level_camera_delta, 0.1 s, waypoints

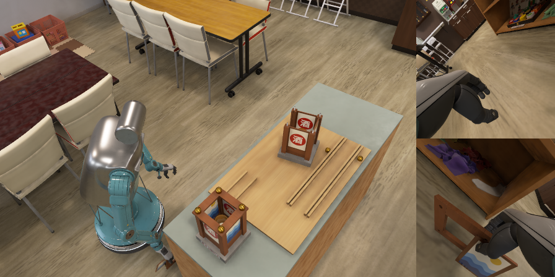R -440 1950 818, -10 99 9, 72 14 -68, 12, tips 15 30 124, 21 57 125, 5 57 123. L -452 1843 1394, 3 100 2, -79 3 -62, 39, tips 15 -20 125, 21 -74 126, 4 -74 126. Base. Camera 2101, -7 73 68, 100 10 0

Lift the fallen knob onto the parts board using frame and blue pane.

R500500500500499500488t503529489i499483493m499492497 L500501500500500500501t500500500i500500500m500500500 B500500500
